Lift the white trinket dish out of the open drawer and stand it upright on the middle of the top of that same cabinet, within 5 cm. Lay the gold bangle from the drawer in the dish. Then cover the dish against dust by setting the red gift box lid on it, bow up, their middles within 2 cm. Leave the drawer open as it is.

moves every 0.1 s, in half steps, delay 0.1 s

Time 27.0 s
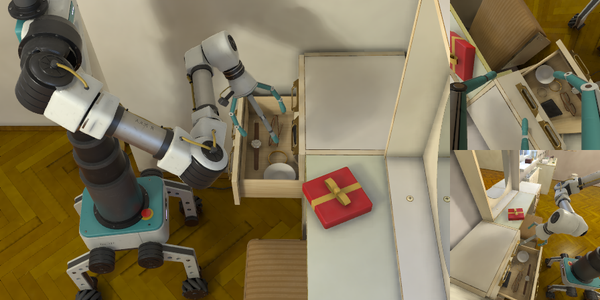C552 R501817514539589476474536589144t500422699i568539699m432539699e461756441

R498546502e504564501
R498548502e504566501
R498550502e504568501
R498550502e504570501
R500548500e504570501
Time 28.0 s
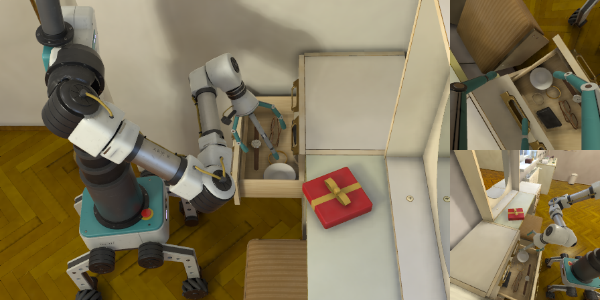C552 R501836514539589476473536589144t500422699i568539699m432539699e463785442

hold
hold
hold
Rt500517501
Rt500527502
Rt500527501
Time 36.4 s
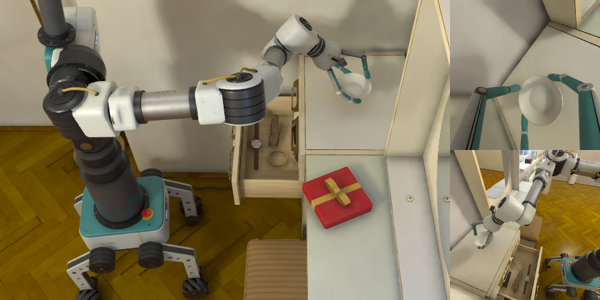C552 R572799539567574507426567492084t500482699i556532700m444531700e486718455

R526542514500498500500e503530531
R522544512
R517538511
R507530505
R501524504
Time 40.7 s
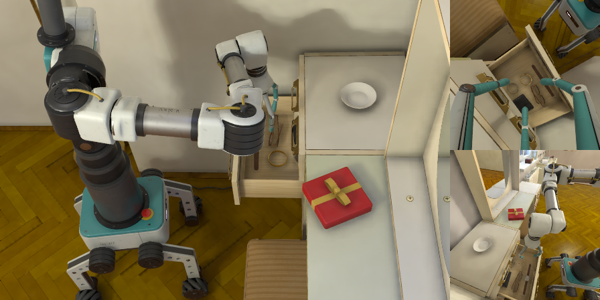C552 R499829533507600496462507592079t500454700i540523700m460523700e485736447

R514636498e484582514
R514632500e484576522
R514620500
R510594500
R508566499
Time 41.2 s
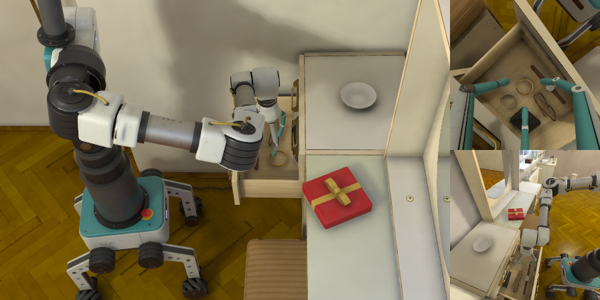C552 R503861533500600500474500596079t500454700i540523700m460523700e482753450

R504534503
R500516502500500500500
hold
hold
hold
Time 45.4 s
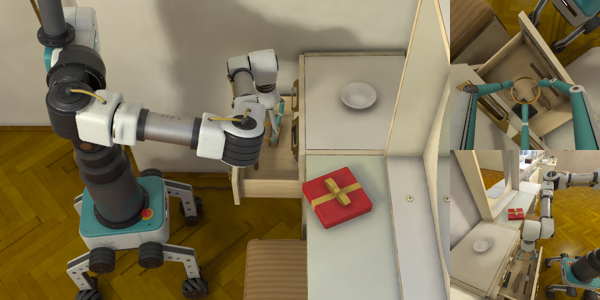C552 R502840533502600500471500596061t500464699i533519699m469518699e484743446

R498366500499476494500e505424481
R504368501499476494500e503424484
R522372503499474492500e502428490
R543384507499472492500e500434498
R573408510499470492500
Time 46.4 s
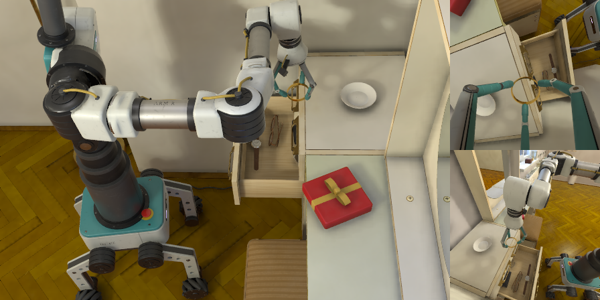C552 R528802536512599504436504577061t500464699i533519699m469518699e486721446

R628506512500476490500e505514558
R627506514500476490500e504520565
R622506511502478490500e503522569
R612506512501480492500e500522577
R586504508501484492500t500509499i485491497m514493497e499518567
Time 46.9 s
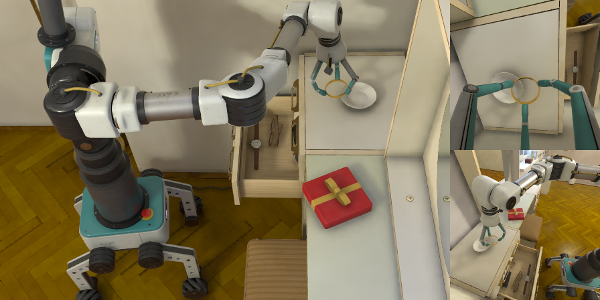C552 R556804538517598507424508565061t500464699i533519699m469518699e487723460

R560502507
R532498505499494494500
hold
R502498500
hold
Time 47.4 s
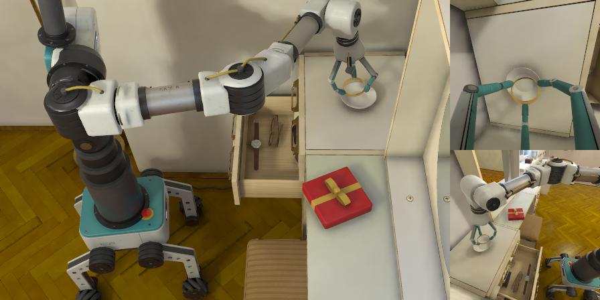C552 R567804539519598508420511560061t500464699i533519699m469519699e486725469

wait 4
R496498501
hold
hold
hold
R505506505500500502500
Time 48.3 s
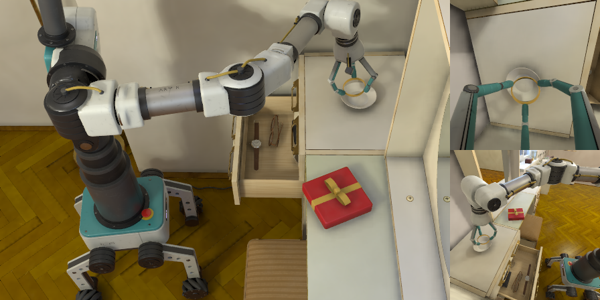C552 R567804539520598508420511560061t500464699i533519699m469519699e487726469

R513514508499500504500
R522528514499500506500
R524534512497500506500
R519534509i485493497m514492497
R509530506
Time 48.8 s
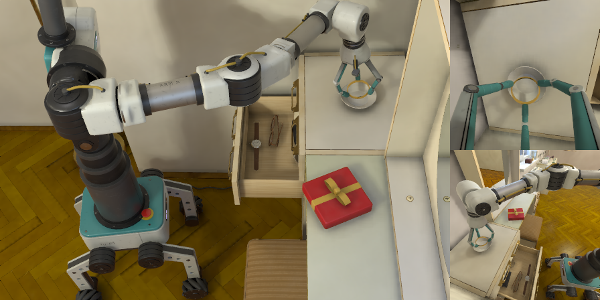C552 R571810541516598508420508559061t500464699i533519699m469519699e485729480

R502524502
R498520502
hold
R496504499
R496498499
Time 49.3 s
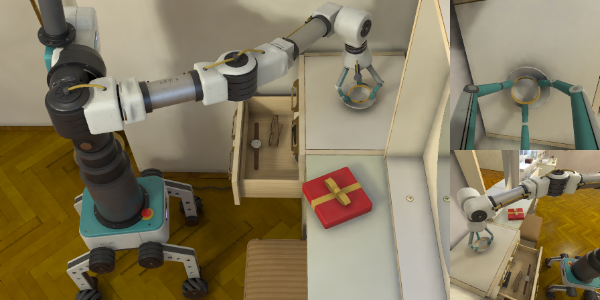C552 R573815542516599507420508559061t500464699i533520699m469518699e483733487

hold
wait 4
R492496499
hold
hold
hold
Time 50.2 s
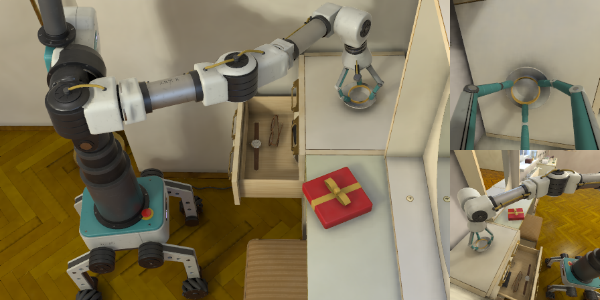C552 R572815542516598507420509559061t500464699i533520699m469518699e483733486

hold
Rt500505500i493496499m507496499
Rt500499500i500500501m500500501
Ri501501500m499501500
Rt500498500i501501500m499501500
Rt500498500i501501499m499501499
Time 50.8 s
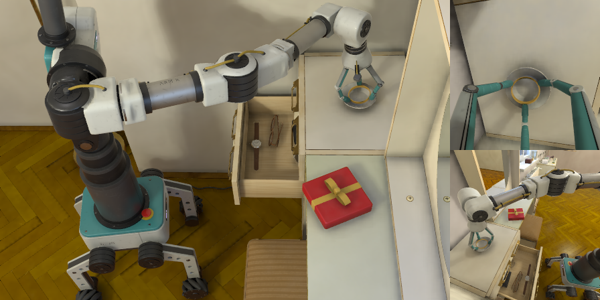C552 R572815541516598507420509559065t500462699i535521699m467519700e483733486

Rt500497500i502501500m498501500
Rt500496500m496502500
hold
Rm498501500
hold
Ri502500500
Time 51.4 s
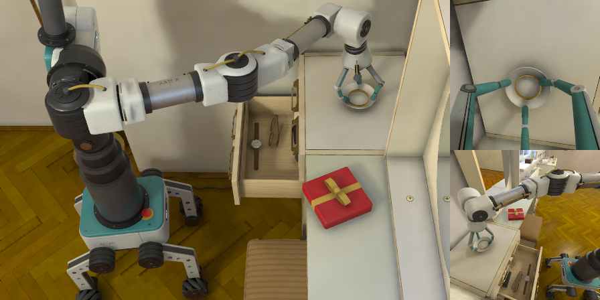C552 R572815541516598507420509559072t500458699i536521699m463521699e483733486

hold
hold
R494482499498496498500t500495500i506504500m495502500
R492466497499492494500t500489500i513507500m490505500
R485438490496484487500t500485500i515509500m487508500
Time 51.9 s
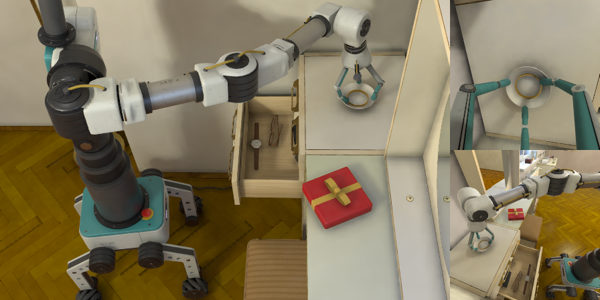C552 R572814542516598507419509558079t500454699i540523699m460523699e483733486

R477424478495478483500t500483500i514508500m486509500e518450398
R463426452493472481500t500483500i513508500m485509500e515446367
R451440425493470481500t500483500i513508500m485508500e507452345
R441460401493468481500t500484500i514508500m485508500e495466331
R438472393493468479500t500484500i514508500m485508500e480474331
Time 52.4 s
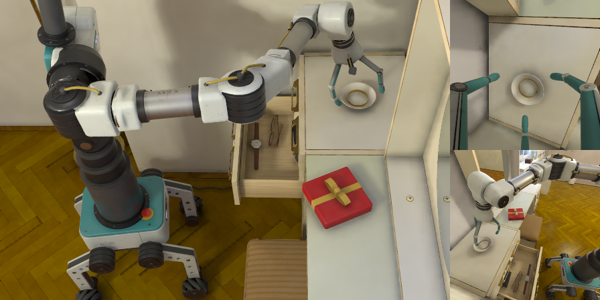C552 R567800532529596506413523543134t500426700i564537700m437536700e487723460

R434476390491468478500t500484500i514508500m485509500
R432480390491468480500t500486500i513507500m487508500
R439480387491468480500
R444484384491468480500
R450488381491468478500
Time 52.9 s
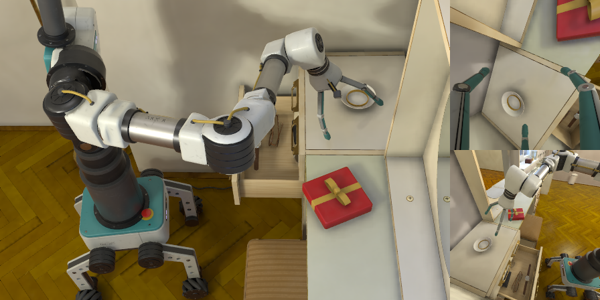C552 R556795510541591509410539521175t500404700i583548699m416548700e480718425

R456492380491468478500e418506367
R465496377491468478500
R472498374491468478500
R480504373491468478500
R488508373491468478500
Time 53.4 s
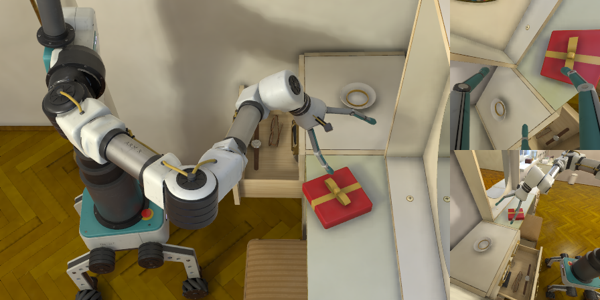C552 R548793480554583516417555495175t500404700i584548700m416549700e461720395

R495512378491470478500
R502514389493472481500
R504512413494478485500
R504508438496484489500
R501504466
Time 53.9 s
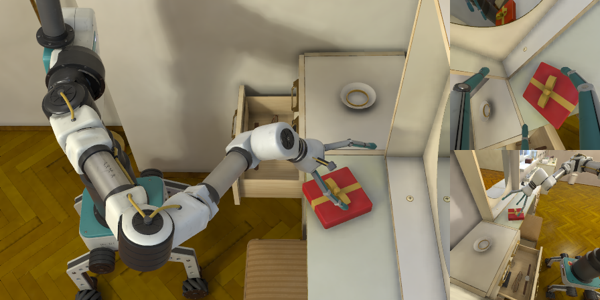C552 R548796456561576524429565475175t500404700i584548700m416549700e440725378

R500500486499496496500
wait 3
R498498502
hold
R500498502
R502498502
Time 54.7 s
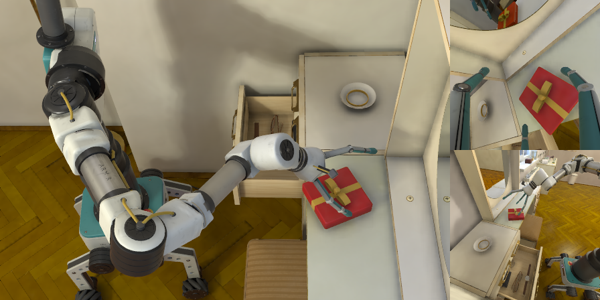C552 R549797453562574525431567473175t500404700i584548700m416549700e436725376

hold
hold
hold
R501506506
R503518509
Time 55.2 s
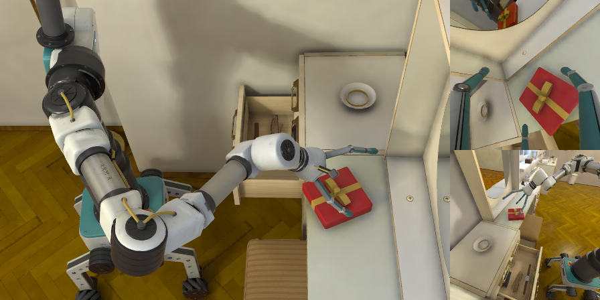C552 R549797453562574525431567473175t500404700i584548700m416549700e436725376

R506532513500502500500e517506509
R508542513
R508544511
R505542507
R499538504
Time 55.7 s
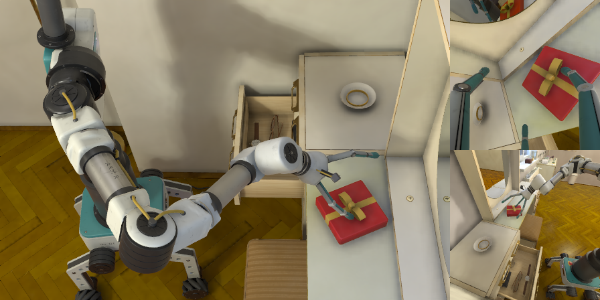C552 R551804455562574524431567474175t500404700i584548700m416549700e440727378

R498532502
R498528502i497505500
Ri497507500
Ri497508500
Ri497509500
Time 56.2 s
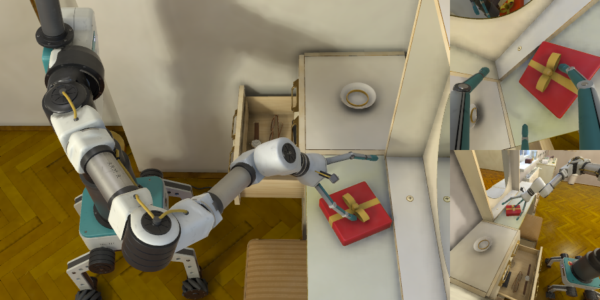C552 R551808456563574521431567472175t500404700i587539699m416549700e442729379

Ri497510500
R498514500i497511500
R498500500i497512500
R498486500i496513500
R498466500i496514499
R498450498i495515499
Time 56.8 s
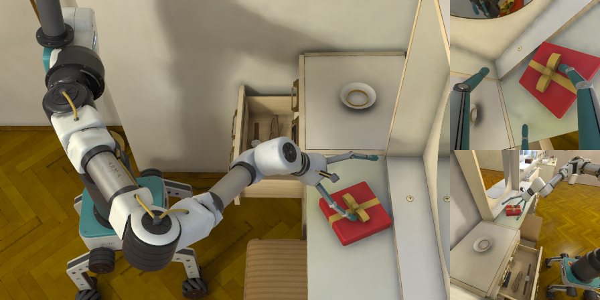C552 R551807456563575522431567471175t500404700i586542700m416549700e442729379

R506448487i496511499
R521454471i500499500
R534472453i502493501
R544484442i503492501
R539494445i501496500
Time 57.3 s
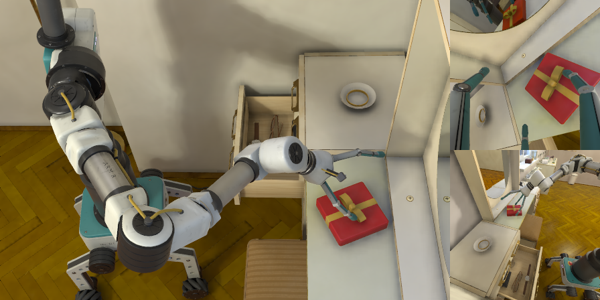C552 R555799451562574524431567473175t500404700i582553699m416549700e439725377

R531494456
R519496473
hold
hold
hold
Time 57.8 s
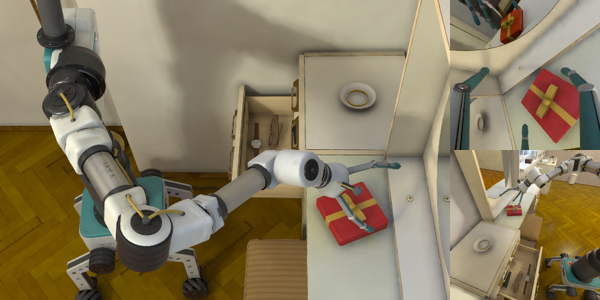C552 R561798442562574525431567474175t500404700i583549699m416549700e439724377

hold
R491512503
R488526502
R486542502
R489548502500502500500e504514503
R491548503
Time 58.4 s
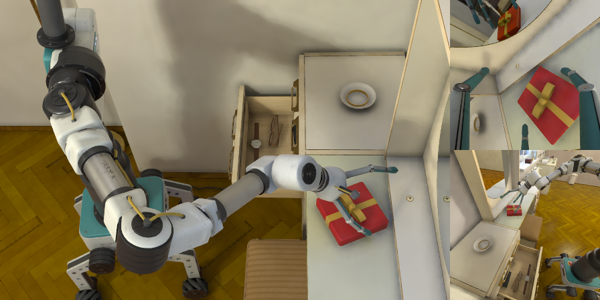C552 R560803442562574524430567474175t500404700i583549699m416549700e439726377

R495540503
R496526501
hold
hold
hold
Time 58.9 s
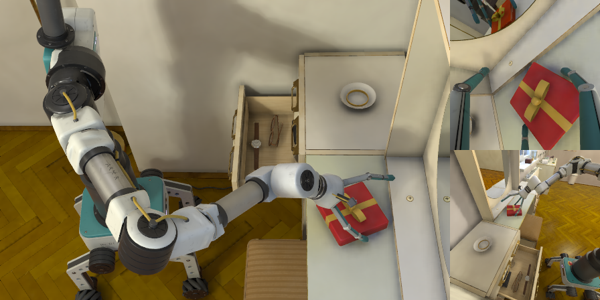C552 R559810442562574524430567474175t500404700i583549699m416549700e440728378

Ri496497500m502499499
hold
Ri496497500m503498499
Ri494497500m505497500
Ri494496500m507496500
Ri495497500m507496501
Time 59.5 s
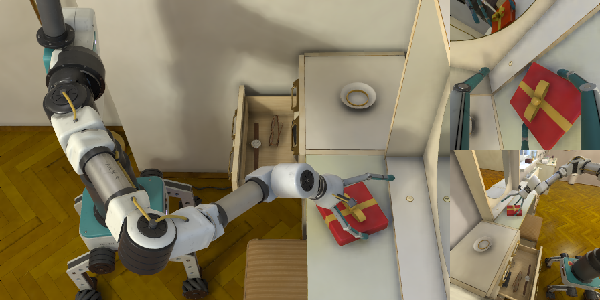C552 R559810442562574524430567474169t500404700i575544700m422545699e440728378

Rm506496500
Ri495498500m510495501
Ri493498500m511495501
Ri490497501m512496501
Ri487497502m513498502
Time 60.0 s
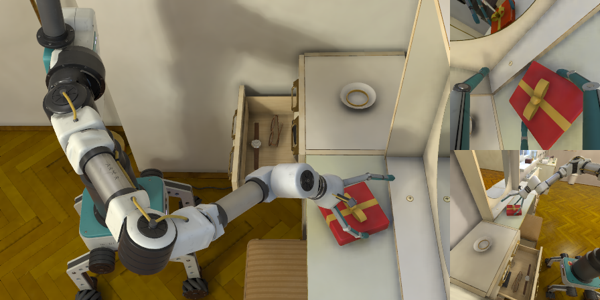C552 R559810442562574524430567474164t500404700i575542698m428540699e440728378

Ri483497504m513500503
Ri481497505m513502504
R498494502
R497484504
R497470504
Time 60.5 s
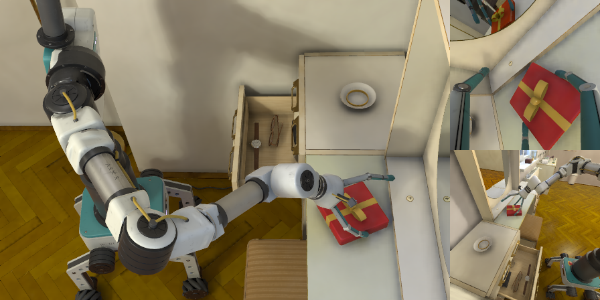C552 R559810442562574524430567474164t500404700i572541700m426544700e440728378

R490452511
R485440518
R483442520
R485454518
R490472511
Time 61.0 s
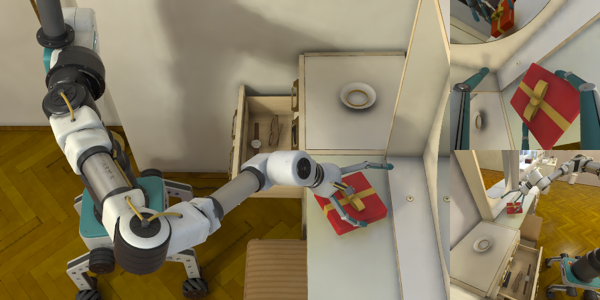C552 R557800444563574524430567474164t500404700i572541700m426544700e438725377

R495484507
hold
R498494502
R498496502
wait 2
R496496515
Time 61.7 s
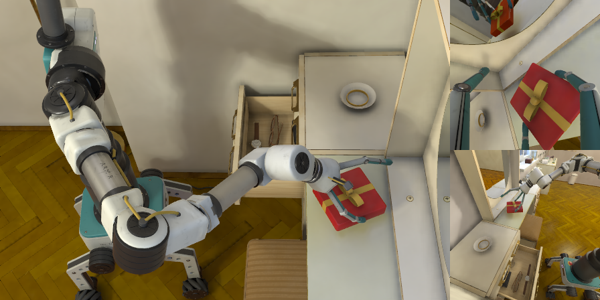C552 R556798445562574524430567474164t500404700i572541700m426544700e437724376

R495494534
R494490566500498500500
R491488592
R492486614e560496540
R492486624498498500500e567494547
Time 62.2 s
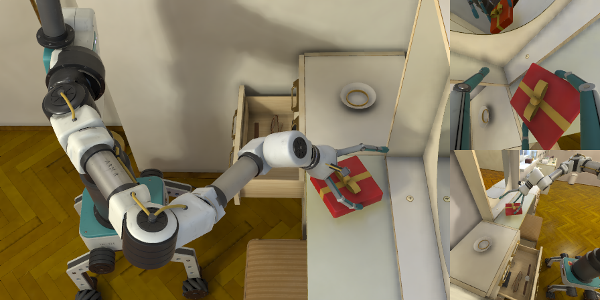C552 R556797454562574524430567474164t500404700i572541700m426544700e442725379

R497484631e574494556
R501486632500498500500e575498563
R507488633500498500500
R513490632500496500500
R520490631
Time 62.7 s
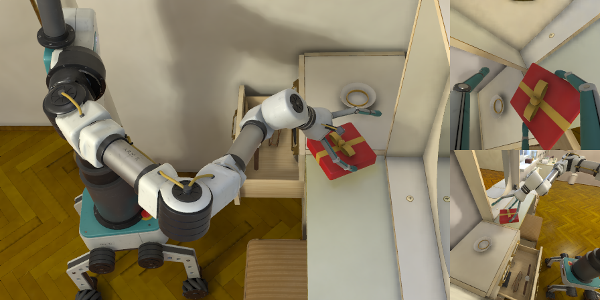C552 R556794485562575525431567472164t500404700i572541700m426544700e458724392

R524492629
R530494626500498498500
R537496625
R543498622500498498500e558502606
R547498623
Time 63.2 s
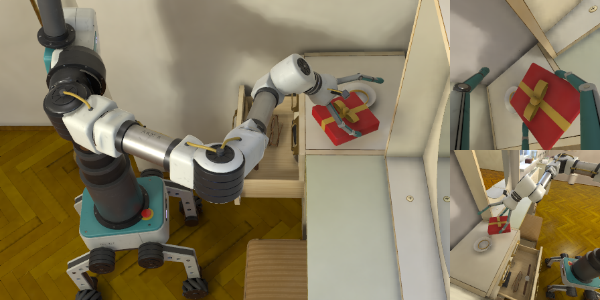C552 R563794512562574526431567471164t500404700i572541700m426544700e474724412

R552500620500498500500
R554504618500496500500
R554516608
R545532596
R530548564
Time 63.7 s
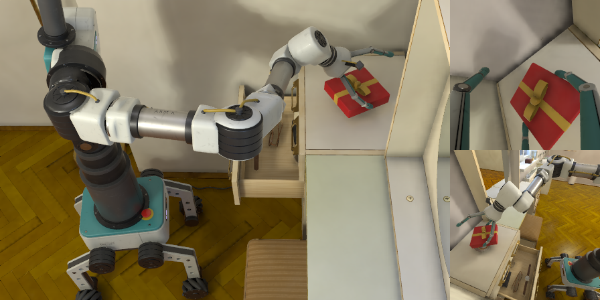C552 R575796538561575527432566470164t500404700i572541700m426544700e484725438

R515554535
R504552511
R500542502
R498534502
R496528501
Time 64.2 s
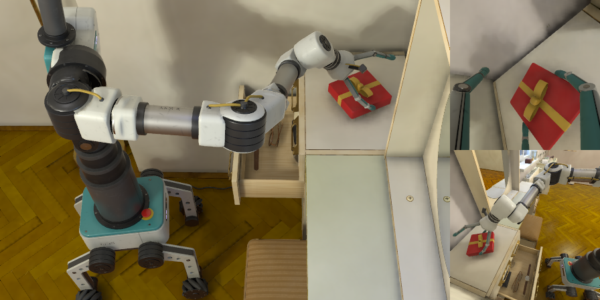C552 R578807544561575527432567470164t500404700i572541700m426544700e486733448

R496518499
R498508500
hold
R498498502
hold
Ri503502501m497502501
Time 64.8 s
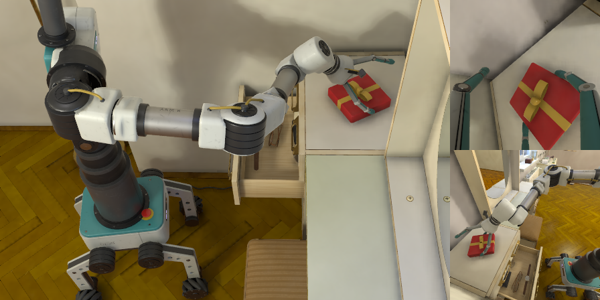C552 R578810544561574527432567470164t500404700i572541700m426544700e486735448

Ri499500503m500500503
Ri497498504m502499503
Ri498498503m500501502
Ri503502501m495504500
Ri509507498m491508497
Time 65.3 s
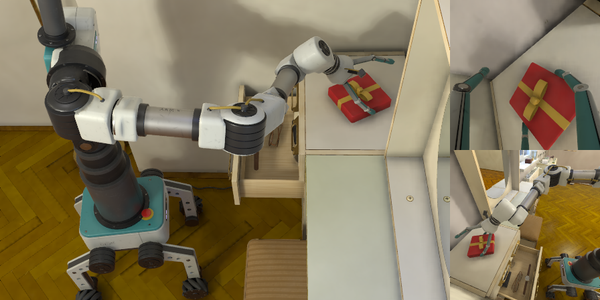C552 R578810544561574527432567470167t500404700i573541704m423545702e486735448

Ri514510495m492506496
Ri508505496m497501498
Ri502501498m501497500
Ri498499500
hold
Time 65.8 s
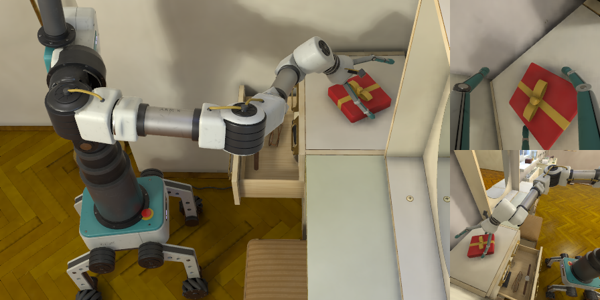C552 R578810544561574527432567470175t500404700i585549700m416550700e486735448

hold
R498484502
R496466501
R490436498
R479416493e500446476
R456406483
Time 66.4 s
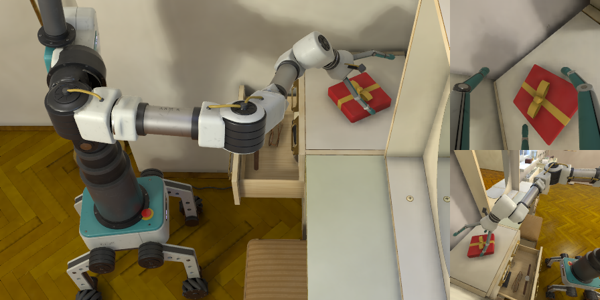C552 R578804543561574527432567470175t500404700i584549700m416549700e486733447

R436406472
R422414467
R424422468
R439440476
R456458485
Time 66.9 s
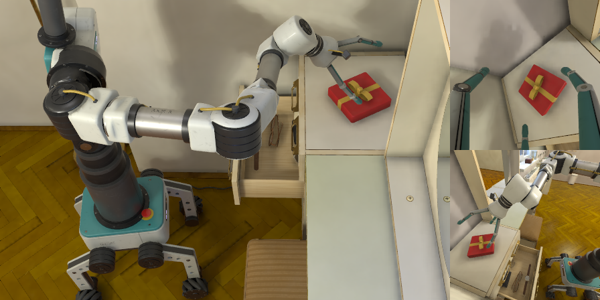C552 R564785537561574527432567470175t500404700i584549700m416549700e483720435

R475476492
hold
hold
hold
hold
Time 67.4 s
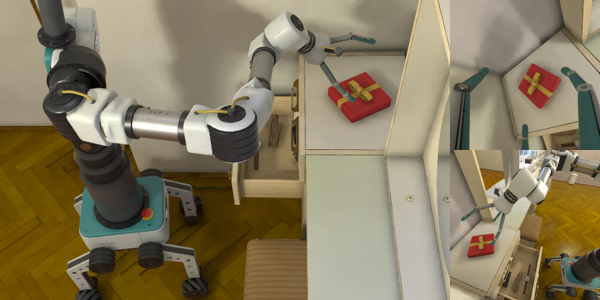C552 R560781535561574527432567470175t500404700i584549700m416549700e482717431

hold
hold
hold
hold
hold
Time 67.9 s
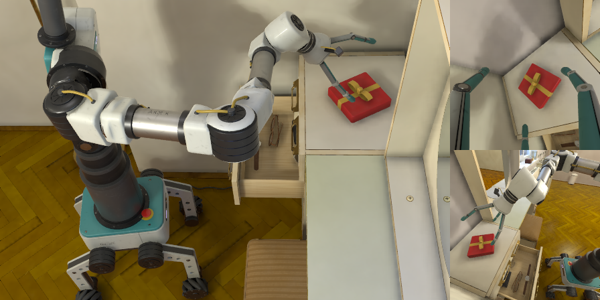C552 R560781535561574527432567470175t500404700i584549700m416549700e482717431

done
